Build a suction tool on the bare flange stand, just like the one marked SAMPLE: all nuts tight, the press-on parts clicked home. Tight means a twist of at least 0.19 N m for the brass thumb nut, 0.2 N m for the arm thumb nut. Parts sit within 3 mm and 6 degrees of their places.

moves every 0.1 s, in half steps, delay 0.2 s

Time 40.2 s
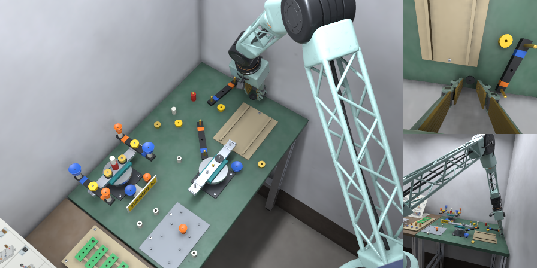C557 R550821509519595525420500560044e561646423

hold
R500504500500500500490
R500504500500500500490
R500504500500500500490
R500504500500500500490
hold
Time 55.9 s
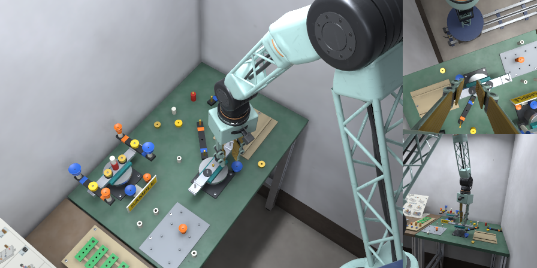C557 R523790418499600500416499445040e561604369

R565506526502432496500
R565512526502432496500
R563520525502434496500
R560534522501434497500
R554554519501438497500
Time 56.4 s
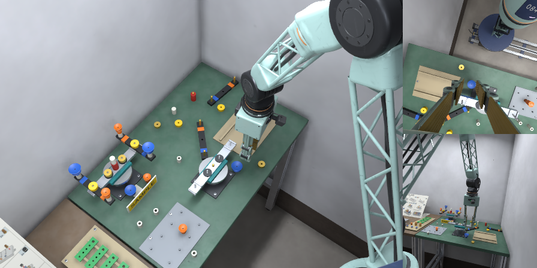C557 R541792425499600500464499407040e570605374

R545580518502452496500
R532592515503468498500
R517586508
R508564502
R500534500503500498500
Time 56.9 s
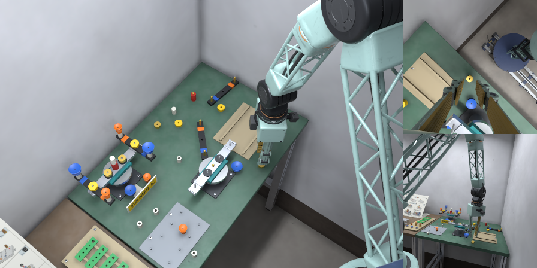C557 R551811430499600499501499400040e569616393

R499514498
R499502498
hold
hold
hold
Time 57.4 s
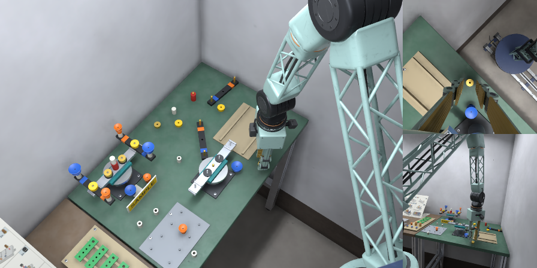C557 R551816429500600500501500400040e566619396

R500512500
R502524499
R501528502
R501522502
R500512500
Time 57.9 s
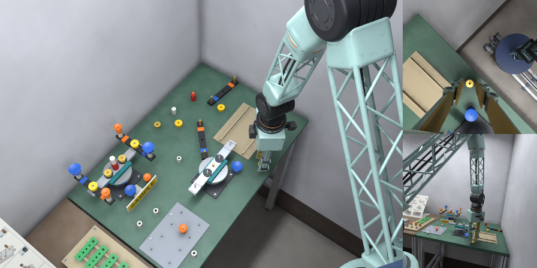C557 R551819429500600500501500400040e565621398

hold
hold
R500498500500500500474
R500500500
hold
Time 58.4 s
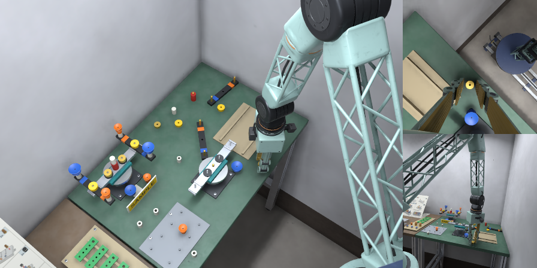C557 R551821429500600500501500400040e564623400

hold
hold
hold
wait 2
R500480500
R500458500
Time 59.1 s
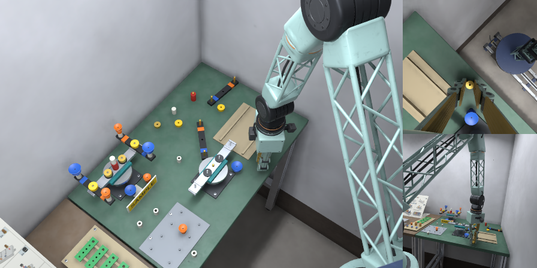C557 R551821429500600500501500400024e564623401

R499426498500498500500
R496410501500492500500
R489406498497468499500
R480418499497444499500
R472434497497430499500
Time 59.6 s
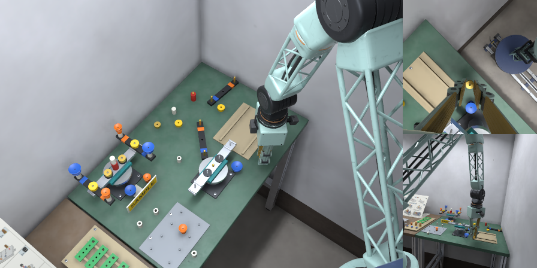C557 R551805429500600501506501400024e571610385

R464448493499426498500
R452462493500424500500
R447470492498424501500
R442480493498422501500
R437490492498424501500
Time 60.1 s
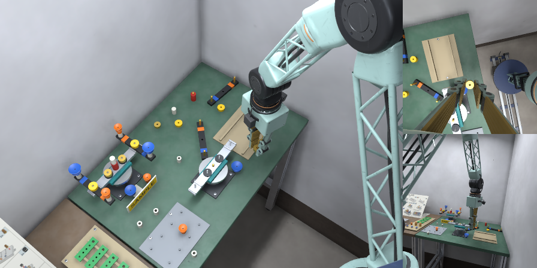C557 R543791428501600501560500420024e571605375

R436498490498424501500
R436500490499426503500
R435504488499428503500
R433508490499434503500
R438518491499454503500
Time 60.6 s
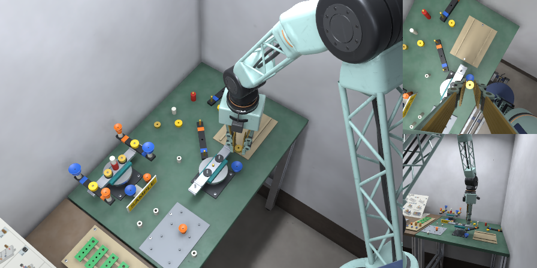C557 R525788425501600500599499485024e560606371

R450522493499476503500
R472518497
R490510499
hold
R502500499499500503500
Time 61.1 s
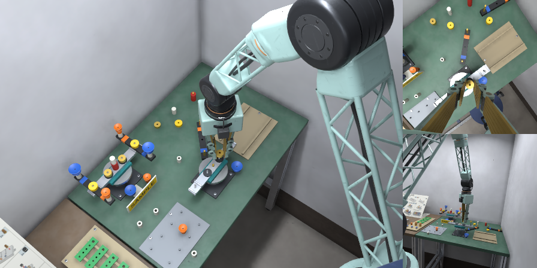C557 R513792424502600500599498515024e553609372

hold
hold
R498508501
R500516500
R500520500
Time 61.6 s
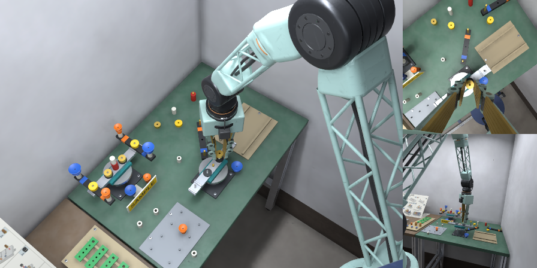C557 R513792423500600500599500515024e553610373

R500516500
R500510500
hold
hold
R500504500500534500500
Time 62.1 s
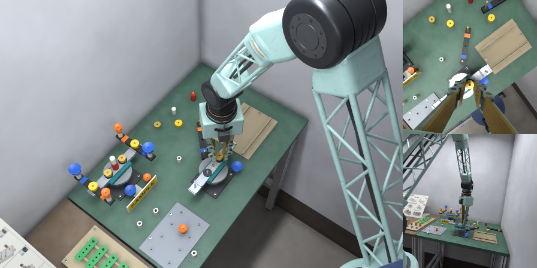C557 R513796423500600500599500515024e552611375

R500504500500568500500
R500504500500582500500
R500504500500584500500
R500504500500584500500
R500504500500584500500
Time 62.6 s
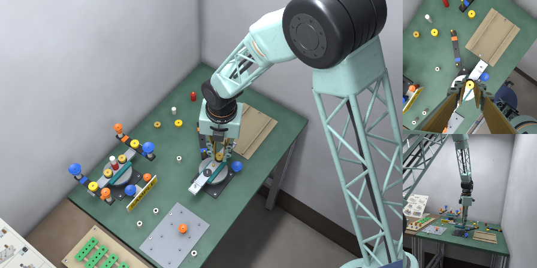C557 R513796423500600500595500469024e552611375

R500504500500582500500
R500504500500584500500
R500504500500584500500
R500504500500584500500
R500504500500582500500
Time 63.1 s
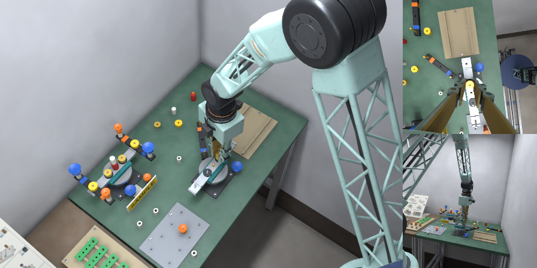C557 R513796423500600500553500415024e552611375

R500504500500582500500
R500504500500584500500
R500504500500584500500
R500504500500584500500
R500504500500582500500
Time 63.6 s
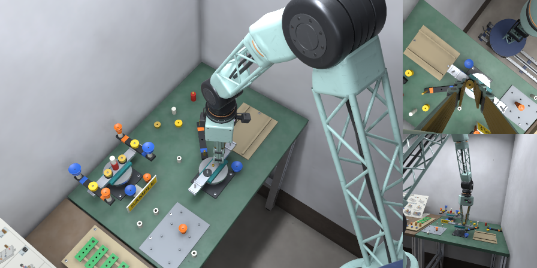C557 R513796424500600500473500404024e552611375

R500504500500584500500
R500504500500584500500
R500504500500582500500
R500504500500582500500
R500502500500584500500
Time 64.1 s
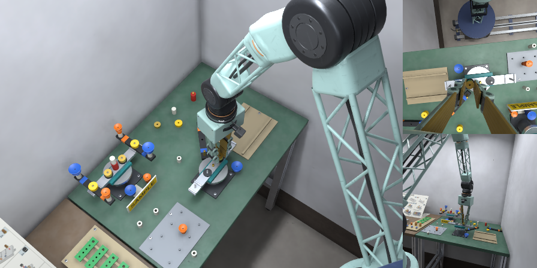C557 R513796424500600500414500449024e552611375

R500502500500584500500
R500502500500584500500
R500502500500582500500
R500502500500582500500
R500502500500584500500
